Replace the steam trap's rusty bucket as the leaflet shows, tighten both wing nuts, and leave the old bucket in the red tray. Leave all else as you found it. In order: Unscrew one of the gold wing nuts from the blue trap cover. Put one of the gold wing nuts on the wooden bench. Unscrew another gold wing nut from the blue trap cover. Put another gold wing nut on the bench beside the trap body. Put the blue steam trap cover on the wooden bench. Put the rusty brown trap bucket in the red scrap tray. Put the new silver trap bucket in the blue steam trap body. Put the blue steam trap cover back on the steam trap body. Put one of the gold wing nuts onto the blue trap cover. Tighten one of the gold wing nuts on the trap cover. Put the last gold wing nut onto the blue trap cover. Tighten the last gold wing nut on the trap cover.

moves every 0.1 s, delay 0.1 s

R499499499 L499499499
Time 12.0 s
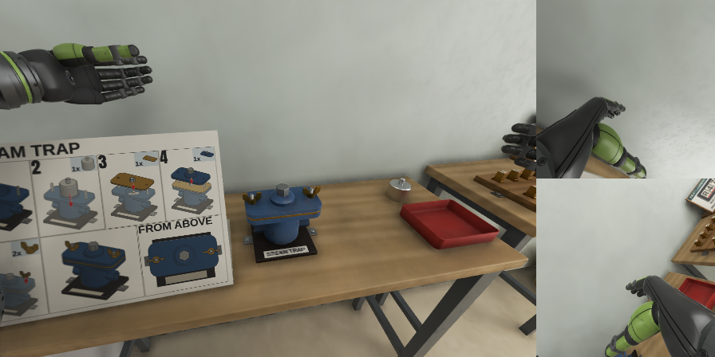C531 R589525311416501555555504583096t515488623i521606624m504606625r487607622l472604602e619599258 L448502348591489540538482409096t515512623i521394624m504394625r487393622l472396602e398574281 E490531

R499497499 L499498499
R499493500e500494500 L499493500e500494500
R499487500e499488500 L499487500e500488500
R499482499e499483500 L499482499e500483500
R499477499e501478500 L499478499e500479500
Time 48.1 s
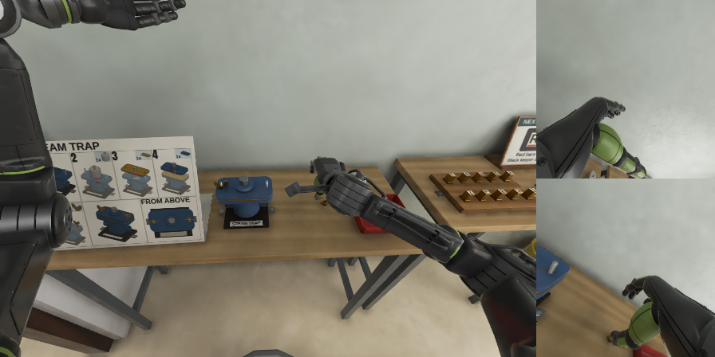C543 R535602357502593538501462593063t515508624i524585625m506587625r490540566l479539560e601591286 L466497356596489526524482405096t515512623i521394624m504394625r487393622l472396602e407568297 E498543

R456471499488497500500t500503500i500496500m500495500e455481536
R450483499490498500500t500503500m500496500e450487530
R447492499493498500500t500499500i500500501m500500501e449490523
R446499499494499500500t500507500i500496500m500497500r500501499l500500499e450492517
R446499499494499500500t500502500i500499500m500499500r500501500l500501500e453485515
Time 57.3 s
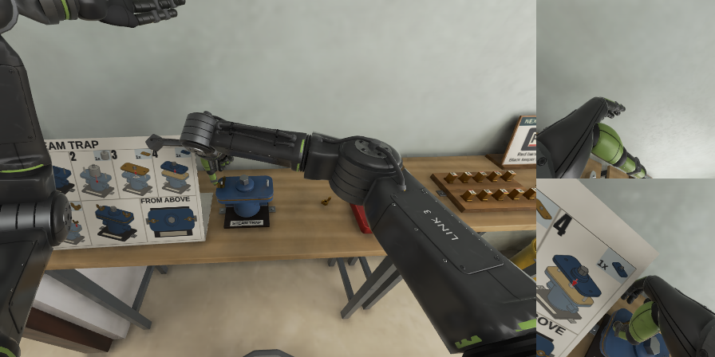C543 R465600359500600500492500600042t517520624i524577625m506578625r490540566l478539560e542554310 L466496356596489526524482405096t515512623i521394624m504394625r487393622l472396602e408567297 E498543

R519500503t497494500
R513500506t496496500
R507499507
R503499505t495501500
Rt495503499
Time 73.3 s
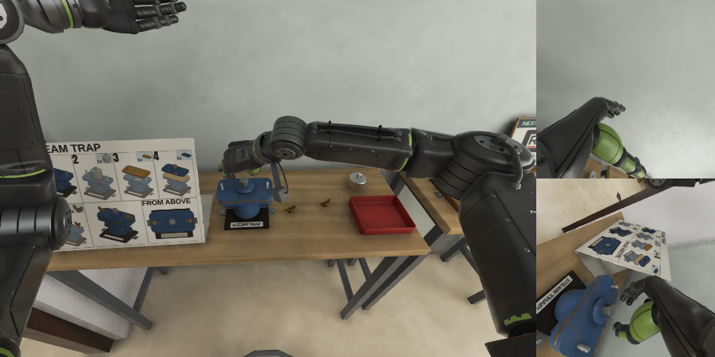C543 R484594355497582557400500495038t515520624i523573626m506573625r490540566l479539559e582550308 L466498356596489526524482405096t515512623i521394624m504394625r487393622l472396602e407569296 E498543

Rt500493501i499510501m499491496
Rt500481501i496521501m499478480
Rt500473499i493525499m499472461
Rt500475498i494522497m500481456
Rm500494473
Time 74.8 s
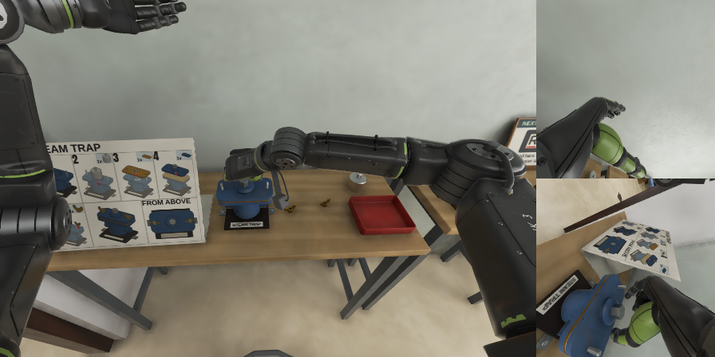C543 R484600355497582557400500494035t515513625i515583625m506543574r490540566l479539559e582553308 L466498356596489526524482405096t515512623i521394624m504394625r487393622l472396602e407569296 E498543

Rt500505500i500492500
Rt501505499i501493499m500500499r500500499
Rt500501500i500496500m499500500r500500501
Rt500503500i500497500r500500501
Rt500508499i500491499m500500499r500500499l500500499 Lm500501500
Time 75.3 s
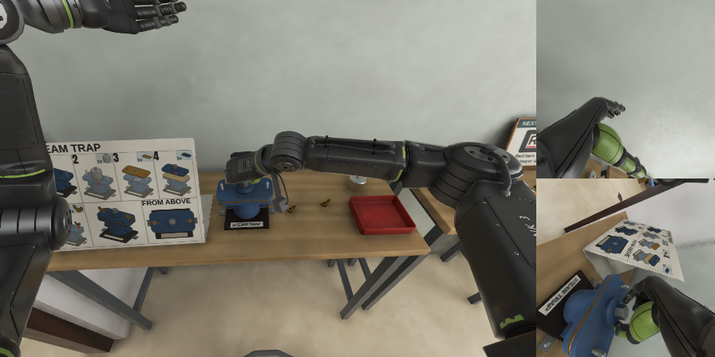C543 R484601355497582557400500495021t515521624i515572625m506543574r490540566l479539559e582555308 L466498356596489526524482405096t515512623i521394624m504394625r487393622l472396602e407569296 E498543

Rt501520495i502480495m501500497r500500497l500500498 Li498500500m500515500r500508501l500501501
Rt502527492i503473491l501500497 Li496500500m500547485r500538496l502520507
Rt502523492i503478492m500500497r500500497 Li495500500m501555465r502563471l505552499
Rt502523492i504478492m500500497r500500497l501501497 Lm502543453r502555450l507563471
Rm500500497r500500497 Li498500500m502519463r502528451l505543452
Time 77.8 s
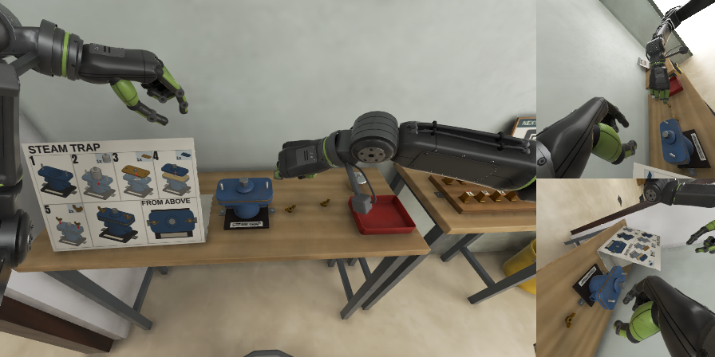C543 R518585341497581558400500495019t515523624i515571625m506543574r490540566l479539560e612547290 L457545340522592532410532471016t515475624i516432625m506457574r490460566l479461559e397569289 E498543

R543519482 L510536495522514528500
R533535487 L522537505517511522500
R517546494 L532531516509507512500
R505552499 L537525523l501500500
R500555500 L539523526501500500500
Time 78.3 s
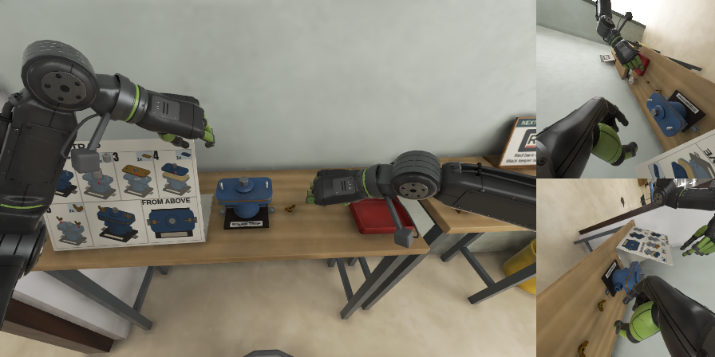C543 R535602336496582558400500495019t515523624i515571625m506543574r490540566l479539560e625554273 L466563344497582557400499496020t515478624i516430625m506456574r490460566l478461560e398574289 E498543

R500550499e496516504 L538524524
R500540497 L534530519
R500527497 L526537514
R499517498 L514546508500500499500
R499510499 L504547503e501530486
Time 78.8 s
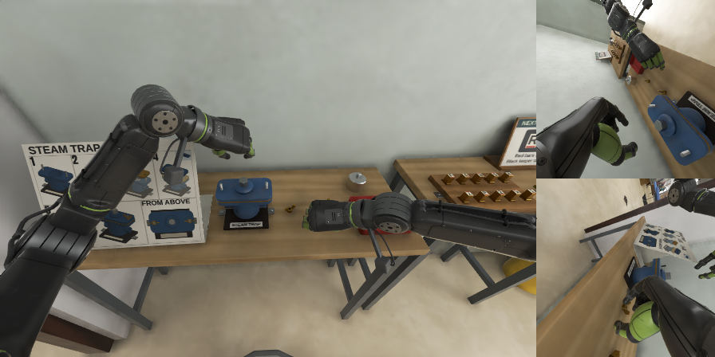C543 R535625335496582557400499495019t515523624i515571625m506543574r490540566l479539560e623562273 L483582355497582557400499495020t515478624i516430625m506456574r490460566l479461560e410581294 E498543

R498508499 L499538500
R499506499 L499527499
L499512499
R500501499
hold
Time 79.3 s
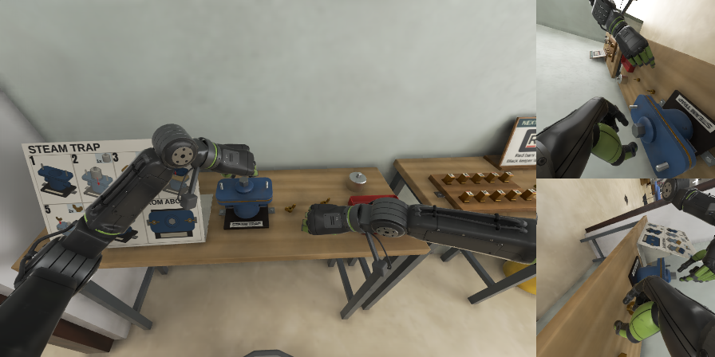C543 R535628335496582557400499494019t515523624i515571625m506543574r490540566l479539560e623564274 L484596355497582557400500495020t515478624i516430625m506456574r490460566l479461560e410591289 E498543

hold
L499499499
hold
R498498500
L499498498
hold
R499499499
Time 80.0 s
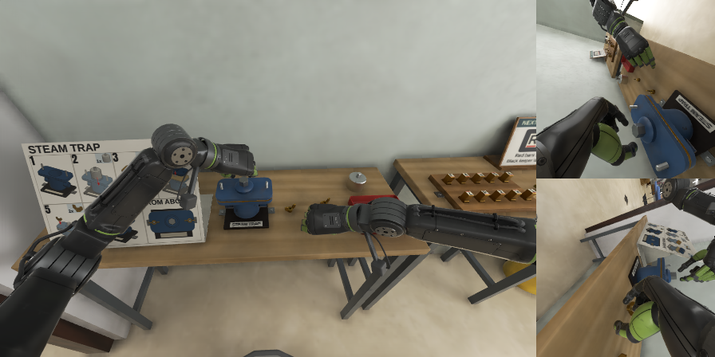C543 R535628335496582557400499494019t515523624i515571625m506543574r490540566l479539560e623565274 L484596355497582557400500495020t515478624i516430625m506456574r490460566l479461560e410591289 E498543

L499499499
L499498499
R499490498 L498489498
R499478498 L498477496
R499464499 L491474483
R499453499 L481479466
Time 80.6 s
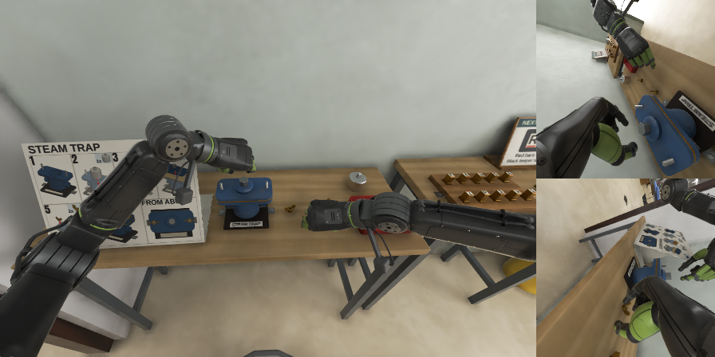C543 R534624335496582557400499495019t515523624i515571625m506543574r490540566l479539560e623563274 L483592354497582557400500495020t515478624i516430625m506456574r490460566l479461560e410589290 E498543

R498448499 L472485456
R497448498e502478500 L469489455
R489453502 L463492462
R478461508 L456495471
R465475514 L450497481
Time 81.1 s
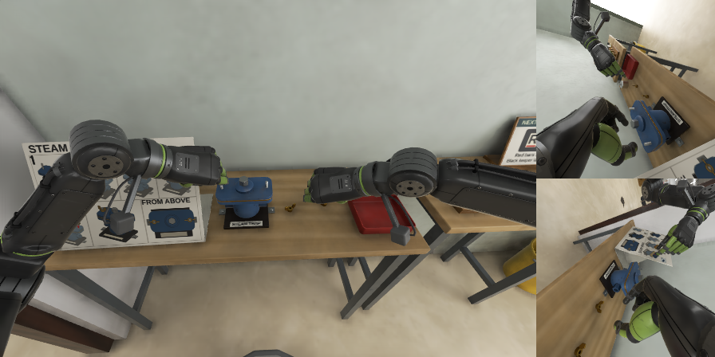C543 R532596336497582558400500495019t515523624i515571625m506543574r490540566l479539560e624552274 L467583333497581558400500495020t515478624i516430625m506456574r490460566l479461560e394587279 E498543

R456488517 L447499488
R452496518 L453500492
R452498518 L464499494
R454499517e459498533 L480499496
R454499517e457496530 L493499498e499500494
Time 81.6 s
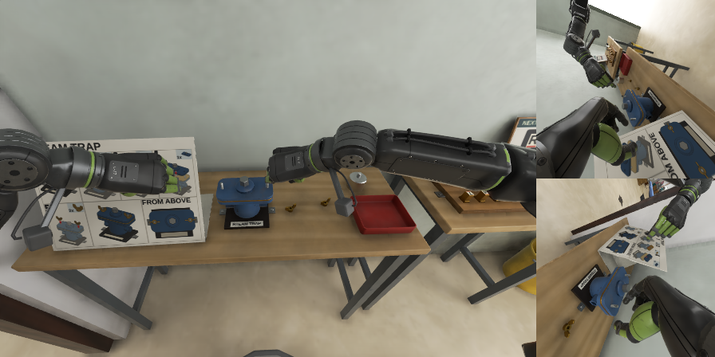C543 R508591346497582557400500495019t515523624i515571625m506543574r490540566l479539560e608550294 L444583328498582558400500495020t515478624i516430625m506456574r490460566l479461560e378581257 E498543

R454499518 L500499499
R455500517
R464503513
R478509508
R492508503
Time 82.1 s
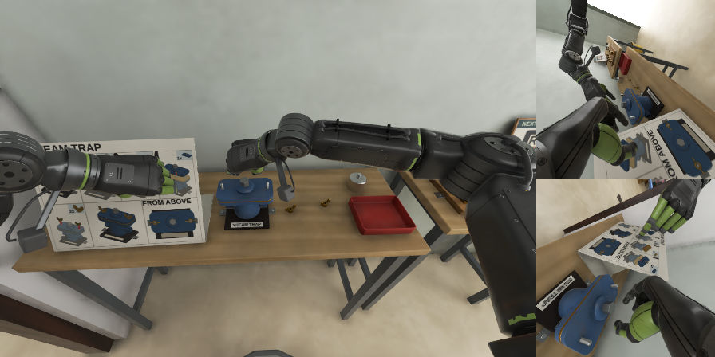C543 R486592354497582557400500495019t515523624i515571625m506543574r490540566l479539560e585550307 L443584328497582557400500495020t515478624i516430625m506456574r490460566l479461560e378581255 E498543

R499503500
hold
hold
hold
hold
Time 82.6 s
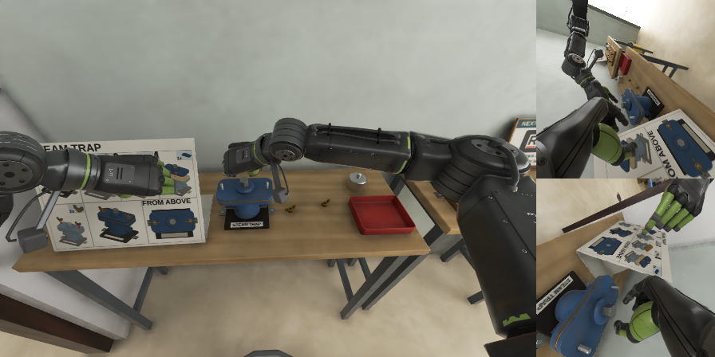C543 R484595355497582557400500495019t515523624i515571625m506543574r490540566l479539560e582552308 L443583328497582557400500495020t515478624i516430625m506456574r490460566l479461560e378581256 E498543

R502499499
R503499499 L502499499
hold
L502499499
hold
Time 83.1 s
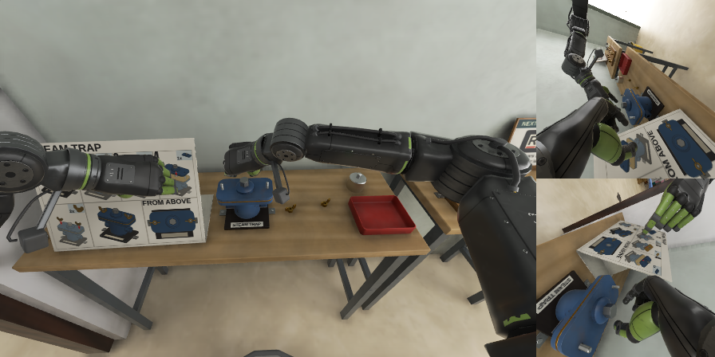C543 R484595355497582557400500495019t515523624i515571625m506543574r490540566l479539560e583552308 L443584328497582557400500495020t515478624i516430625m506456574r490460566l479461560e378582256 E498543

hold
R501504499
R502510499
R502512499
R501509499
R501508499
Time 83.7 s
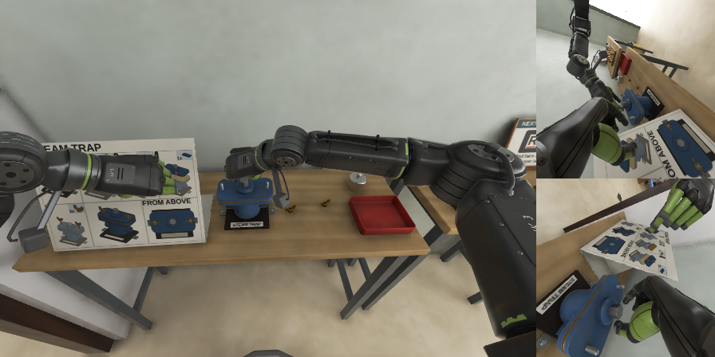C543 R484599355497582557400500495019t515523624i515571625m506543574r490540566l479539560e583554308 L443584328497582557400500495020t515478624i516430625m506456574r490460566l479461560e378582256 E498543

R501508499
R501505499
hold
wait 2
Rt500505500i500495500
hold
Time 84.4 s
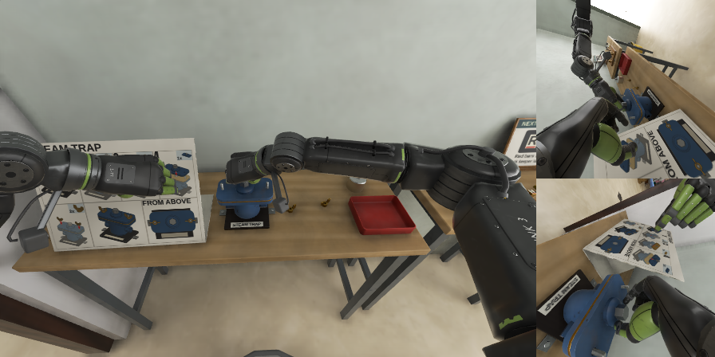C543 R484602355497582557400500495019t515523624i515571625m506543574r490540566l479539560e583556308 L443584328497582557400500495020t515478624i516430625m506456574r490460566l479461560e378582256 E498543

Ri500495500
Rt500505500i500495500
Ri500495500
Rt500499500i500495500
Rt500505499i500495499
